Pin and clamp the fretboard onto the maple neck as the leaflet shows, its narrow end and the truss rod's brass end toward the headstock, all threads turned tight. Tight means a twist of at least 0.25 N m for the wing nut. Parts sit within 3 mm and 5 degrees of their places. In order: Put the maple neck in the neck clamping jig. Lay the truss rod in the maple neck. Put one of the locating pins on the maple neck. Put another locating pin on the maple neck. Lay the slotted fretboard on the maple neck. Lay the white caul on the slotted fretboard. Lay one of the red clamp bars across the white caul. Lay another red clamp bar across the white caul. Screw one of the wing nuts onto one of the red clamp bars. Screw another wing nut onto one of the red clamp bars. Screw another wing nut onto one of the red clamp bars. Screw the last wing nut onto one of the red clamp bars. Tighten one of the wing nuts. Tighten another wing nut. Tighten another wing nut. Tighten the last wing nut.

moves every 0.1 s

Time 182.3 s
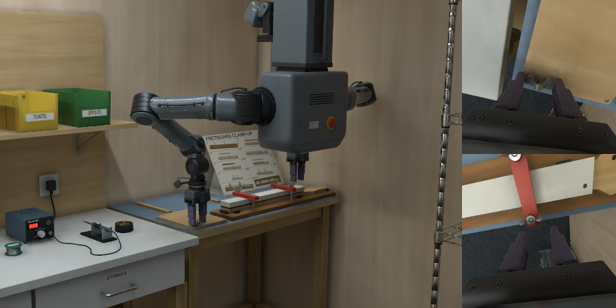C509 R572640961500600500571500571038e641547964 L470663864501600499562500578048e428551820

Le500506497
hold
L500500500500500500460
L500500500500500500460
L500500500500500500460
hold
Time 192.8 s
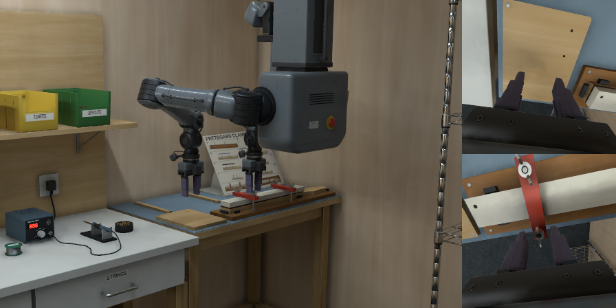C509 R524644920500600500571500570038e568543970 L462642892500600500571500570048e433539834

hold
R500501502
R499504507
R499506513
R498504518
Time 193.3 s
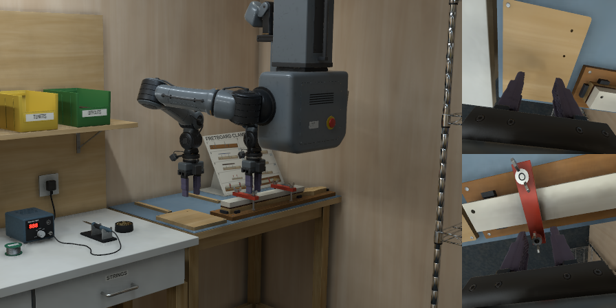C509 R524645923500600500571500570038e570543970 L462642892500600500571500570048e433539834

R501501519
R509500517
R518500510
R520500499
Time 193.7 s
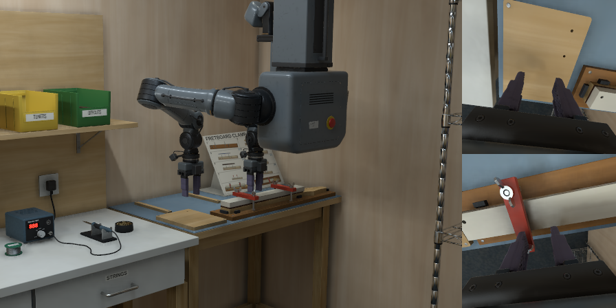C509 R527646929499600500571501570039e577543972 L462642892500600500571500570048e433539834

R521500489
R520500481
R513500480
R501501480e483499496
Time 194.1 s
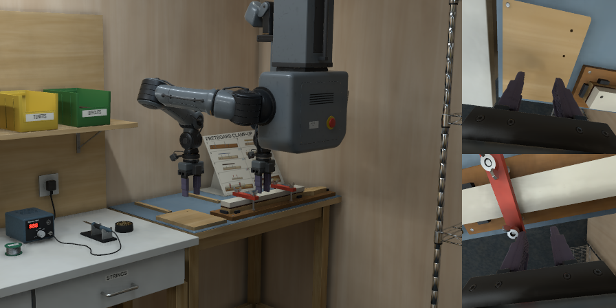C509 R534646924500600500571500570038e578544973 L462642892500600500571500570048e433539834

R490501483
R483500491
R480500499
R478499511
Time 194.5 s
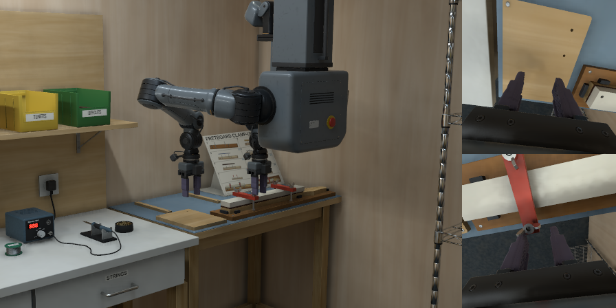C509 R529646919500600500571500570037e570544970 L462642892500600500571500570048e433539834

R482499517
R488499521
R498500520
R509500517
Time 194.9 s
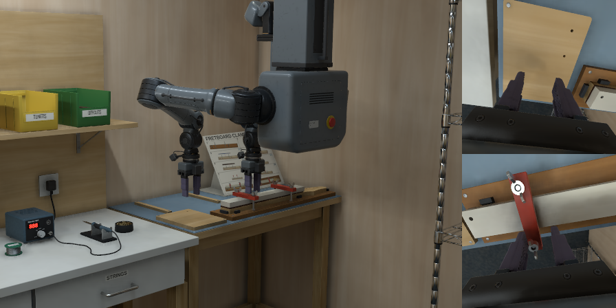C509 R523646926500600499571501571039e572543971 L462642892500600500571500570048e433539834

R517500512
R520500500
R520501489
R519501483
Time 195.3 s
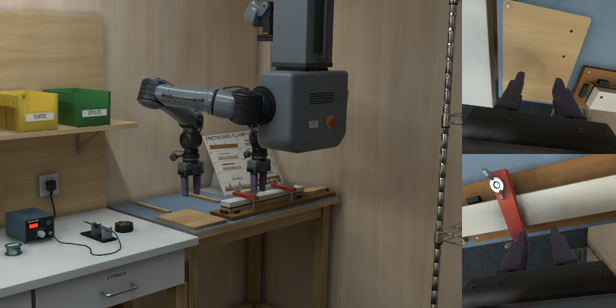C509 R530646928499600500571501570038e579544973 L462642892500600500571500570048e433539834

R515501480
R503500480e483501495
R491500483e476498493
R484500490e480499494
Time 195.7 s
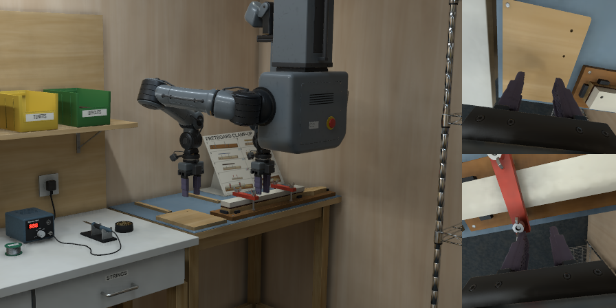C509 R533646921500600501571499570036e573544971 L462642892500600500571500570048e433539834

R480500497
R478500510
R482500517
R487500521
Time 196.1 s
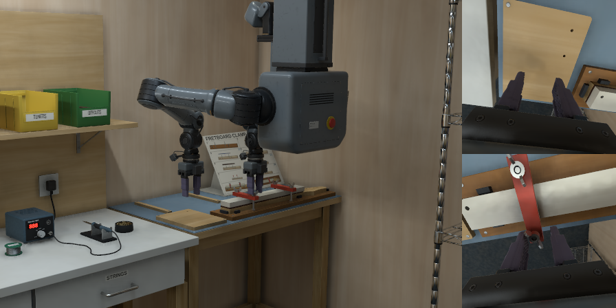C509 R525646923500600500571500571038e570544970 L462642892500600500571500570048e433539834

R496500520
R508500517
R516500511
R520500501
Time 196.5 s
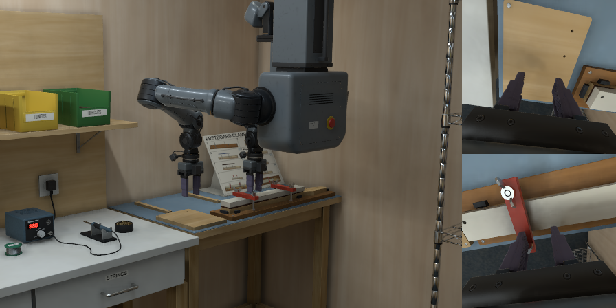C509 R526646929500600499571501570039e576544972 L462642892500600500571500570048e433539834

R521501491
R522501483
R514500481e494501498
R503500480e484498496
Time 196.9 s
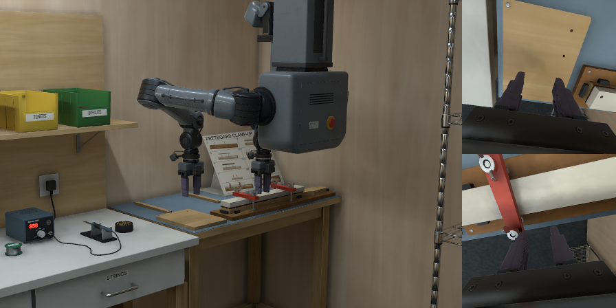C509 R534646924500600500571500570038e578544973 L462642892500600500571500570048e433539834

R492500483e477501493
R484501489
R480501496
R478500508
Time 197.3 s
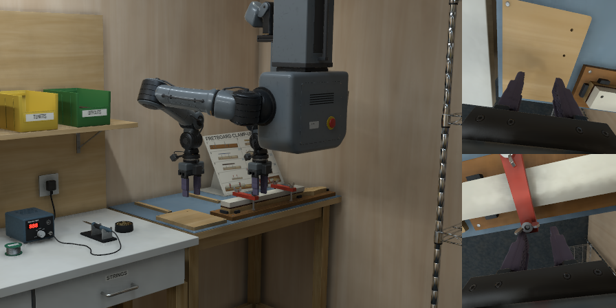C509 R529646919501600500571500571038e570544970 L462642892500600500571500570048e433539834

R482500517
R487500521
R495500521
R506500518
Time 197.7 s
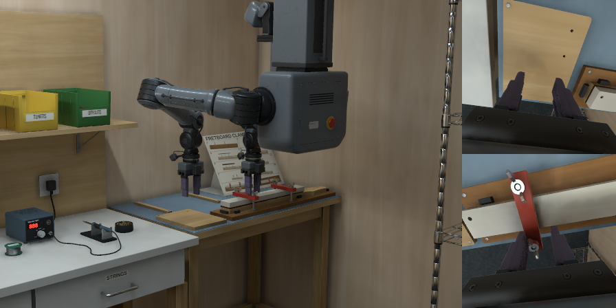C509 R523647925500600499571501571039e572544971 L462642892500600500571500570048e433539834

R516500512
R520500502
R521500492
R522501483e501498500
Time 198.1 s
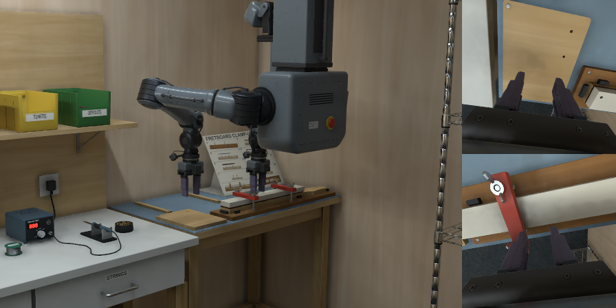C509 R529646929499600500571501570038e579544973 L462642892500600500571500570048e433539834

R514501481e495498499
R503500480e485503496
R495501481
R485500486
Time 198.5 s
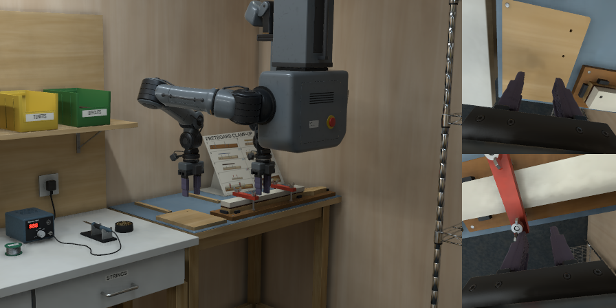C509 R533647920500600500571500570036e574544971 L462642892500600500571500570048e433539834

R483500494
R488500498
hold
hold
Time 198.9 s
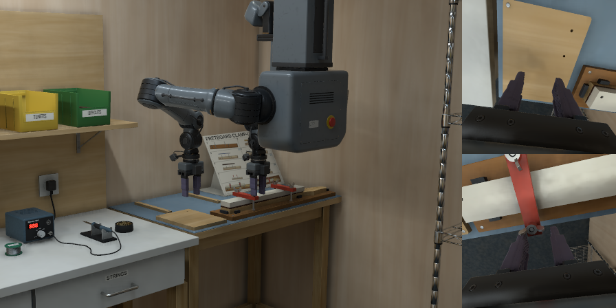C509 R529647919500600500571500570038e569545970 L462642892500600500571500570048e433539834

hold
hold
R502498499
R504495499
R504489499
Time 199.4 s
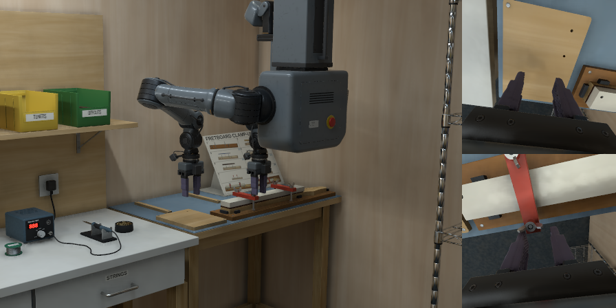C509 R530645918500600500571500570038e570544970 L462642892500600500571500570048e433539834

R504484502500497500478 L501499500500500500468
R512485514500484500500 L503494503
R522490527500471500500 L508490508
R530495535500463500500 L520493519500501500500
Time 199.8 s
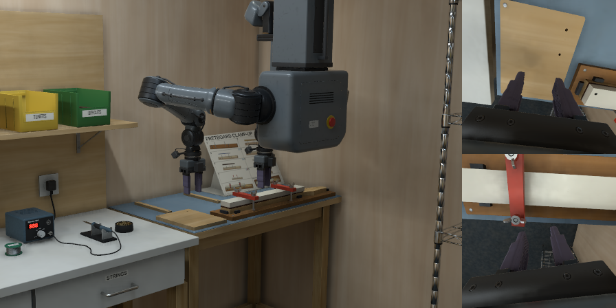C509 R536640927499600500546501589035e581540973 L465639895500600500571500570043e433538835

R533499538500459500500e557492505 L531498529500502500500
R534500539501457499500 L537500535500502500500
R533500540501457500500 L539499537500502500500
R534500540500457500500 L539500537500502500500
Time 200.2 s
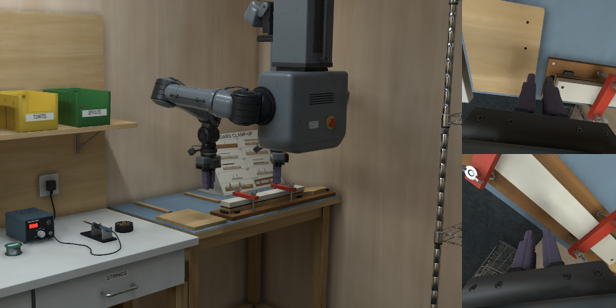C509 R549639942500600500491500600016e607538974 L478639908500600500573500568016e443539852

R534500539500457500500 L540501537500502500500e533502539
R531500536500459500500 L539500537500503500500
R527500533500464500500 L539499538
R520500524500473500500 L537500535500502500500
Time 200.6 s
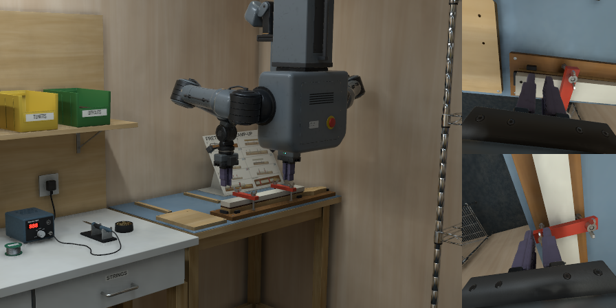C509 R564639960500600499432500574016e629540969 L498639927500600499576500565016e459541869

R514500516501482500500e517509492 L533500531500502500500
R507500508501491500500 L524500523
L516500515501501500500
L507499508
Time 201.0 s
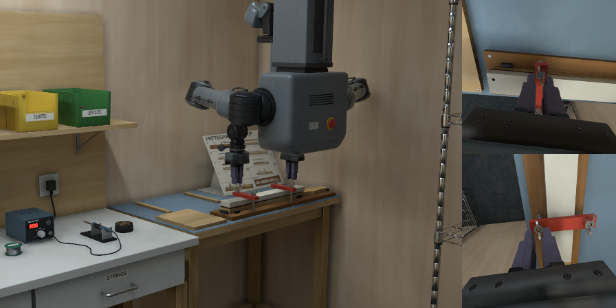C509 R567639963500600500424500565016e634543967 L508639937500600500577500564016e472543878

hold
hold
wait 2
L500500501
R499500501
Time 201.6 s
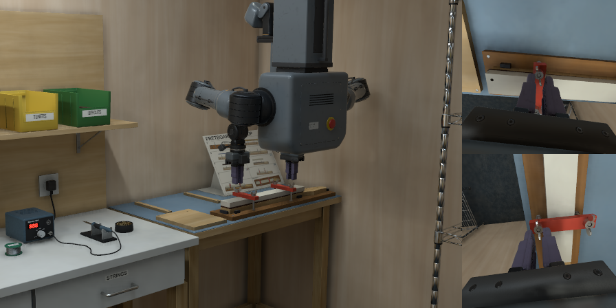C509 R567639963500600500424500565016e634543967 L508639937500600500577500564016e472543878

hold
hold
hold
R501507499500502500500 L499502500500492500500
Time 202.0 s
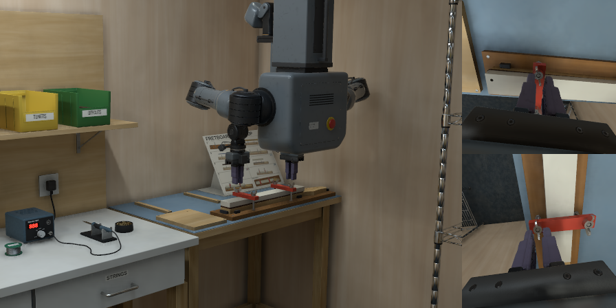C509 R566640963500600500424500565016e634543967 L508639937500600500576500565016e472543878

R501513499500503500500 L500505500500483500500
R501514499500502499500 L500507499500476500500
R501512500500501500484 L500508499500474500500e499508500
R500507500e500504500 L500511500500483500500e502506501
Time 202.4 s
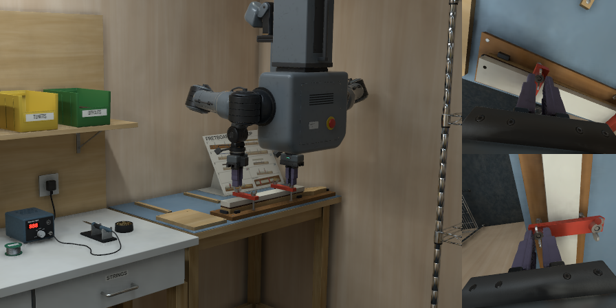C509 R567645963500600500426500567016e632544968 L507642937500600500552500585016e472547878

L501512500500494500484e502508502
L501508499
L500502500
hold
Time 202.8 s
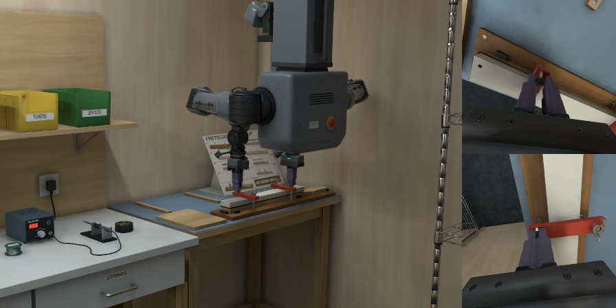C509 R567646963500600500426500568003e633545968 L508645937500600500548500588011e472549878

hold
hold
hold
hold
R500500500500514500500 L500500500500514500500
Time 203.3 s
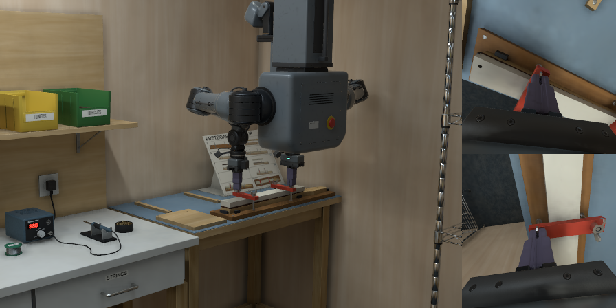C509 R567646963500600500428500570003e633545968 L508645937500600500550500586003e472549878

R500500500500527500500 L500500500500527500500
R500500500500531500500 L500500500500531500500
R500500500500532500500 L500500500500532500500
R500500500500532500500 L500500500500532500500
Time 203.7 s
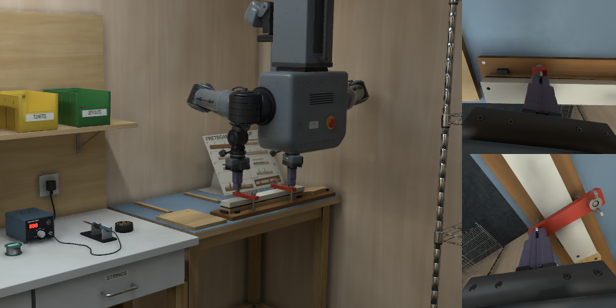C509 R567646963500600500469500595003e633546968 L508645937500600500585500553003e473546879

R500500500500532500500 L500500500500531500500
R500500500500531500500 L500500500500531500500
R500500500500531500500e498498500 L500500500500532500500
R500500500500532500500 L500500500500532500500
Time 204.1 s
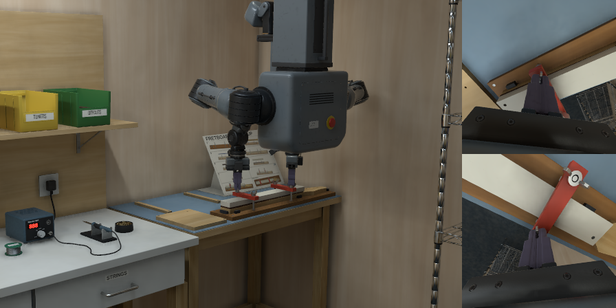C509 R567646963500600500517500599003e633546968 L508645937500600500600500507003e475542880

R500499500500532500500 L500500500500531500500
R500499500500532500500 L500500500500531500500e501496500
R500499500500531500500 L500500500500532500500
R500499500500531500500 L500500500500532500500e500500500
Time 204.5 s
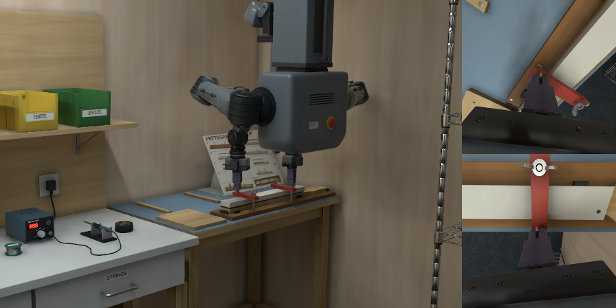C509 R567646963500600500556500583003e633547968 L508645937500600500594500465003e476539880

R500499500500532500500 L500500500500531500500e499502500
R500499500500532500500 L500500500500531500500e496504499
R500499500500532500500 L500500500500532500500
R500499499500532500500 L500500500500532500500e500498500
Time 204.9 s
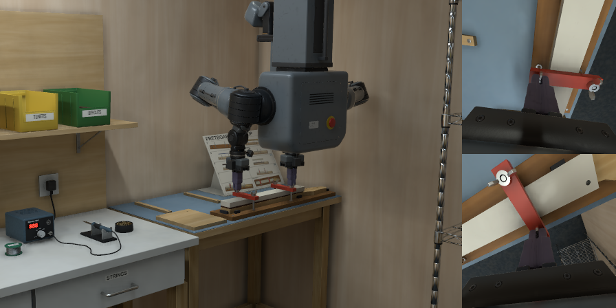C509 R567646963500600500591500541003e633547968 L508645937500600500562500422003e476540880

R500499499500532500500 L500500500500532500500e500500500
R500499499499532500500 L500500500500532499500e497503499
R500499499499532500500 L500499500500532499500
R500499499500532500500 L500499500500532500500e501496500
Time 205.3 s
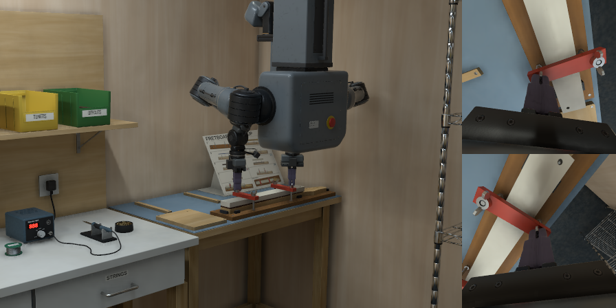C509 R567646963500600500600500494003e633547968 L508645937500600500518500402003e476539880

R500499499500531500500e500498500 L500499500500531500500e497502499
R499499499500524500500 L500499500500523500500
R499499499500516500500 L500499500500515500500
R499499499500512500500 L500499500500513500500
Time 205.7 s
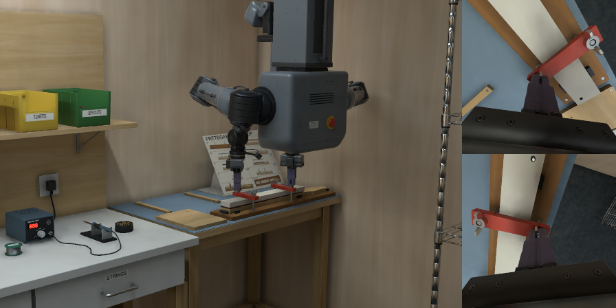C509 R567646963500600500593500464004e633547968 L508645937500600500488500401003e476540880

R500500500500500500500 L500500500500500500500
hold
hold
hold
hold
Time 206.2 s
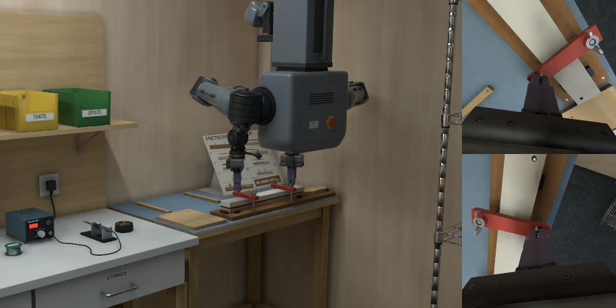C509 R567646963500600501594500467003e633547968 L508645937500600500489500401003e476540880

R500500500500503500500 L500500500500501500500
R500500500500513500500 L500500500500511500500
R500500500500522500500 L500500500500520500500
R500500500500517500500 L500500500500516500500
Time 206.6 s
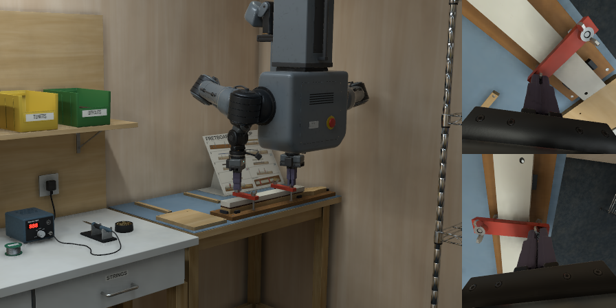C509 R567646963500600500588500453006e633547968 L508645937500600500476500403003e477538880

hold
hold
R500500500500511500500 L500500500500511500500
R500500500500518500500 L500500500500518500500
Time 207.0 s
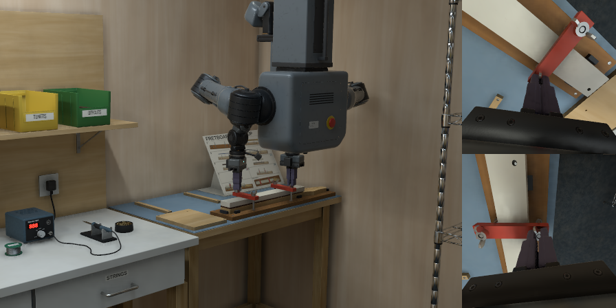C509 R567646963500600500581500441009e633547968 L508645937500600500463500407005e477537880

R500500500500514500500 L500500500500513500500
L499500500500506500500
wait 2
R500500500500502500510 L500500500500502500510
R500500500500502500507 L500500500500502500508
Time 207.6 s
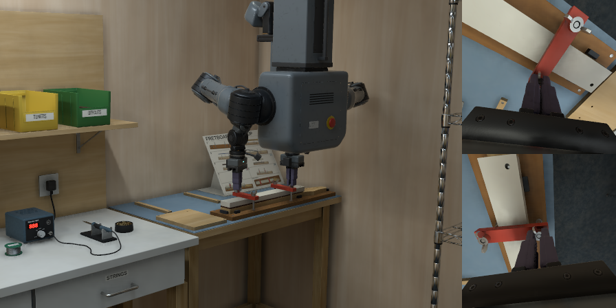C509 R567646963500600500577500436010e633548968 L508645937500600500457500410007e478536880

hold
hold
hold
hold
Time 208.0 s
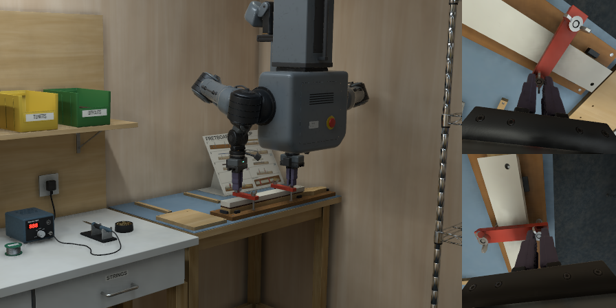C509 R567646963500600501577500436010e633548968 L508645937500600500455500411015e478536880

hold
hold
hold
hold
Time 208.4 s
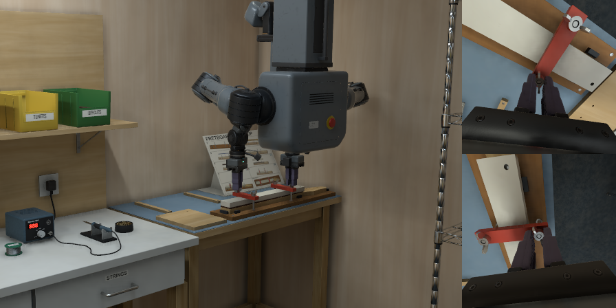C509 R567646963500600500576500435017e633548968 L508645937500600500455500411015e478536880

R500493500 L500493500500499500500
R500487500500499500500 L500486500
R500485501 L499485500500499500500
R500487501500498500500 L500487499500498500500
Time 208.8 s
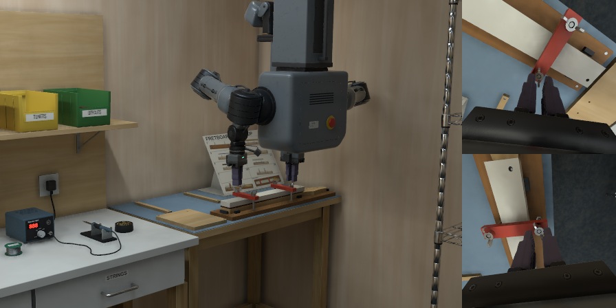C509 R567641963500600501576500435017e635547967 L507640937500600500457500410015e477533880

R498492502500490500500 L501493498500489500500
R496498504500479500500 L503498498500478500500
R493500506500466500500e492496503 L505500496500466500500
R492500508500456500500e491494504 L506500494500455500500
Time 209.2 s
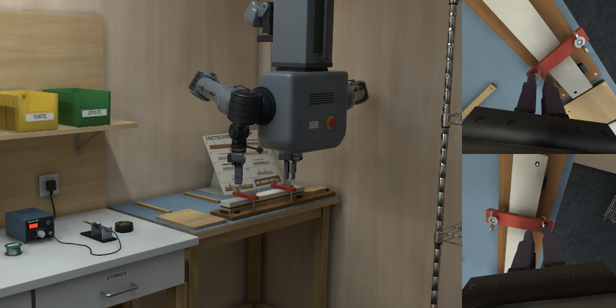C509 R565639965500600501596500470017e633545968 L509639935500600500496500400015e475535879

R491500510500450500500e489495504 L506500493500449500500
R491501510500447499500 L507501492500446500500
R490500510500447500500 L507501493499445500500
R490500510499447500500 L507500493499446500500e496510499
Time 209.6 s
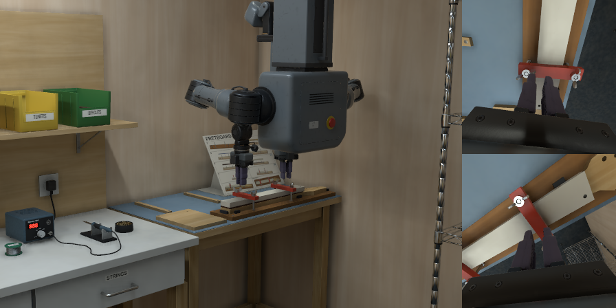C509 R560639969500600500588500548017e629544970 L512639932500600500571499429015e471542878

R491500510500447500500 L507500493500446500500e498502499
R490500510500447500500 L506500493500446501500e500498500
R491500510500447500500 L507500493500446500500e501499500
R491500510500446500500e489494503 L507500493500446500500e499501500
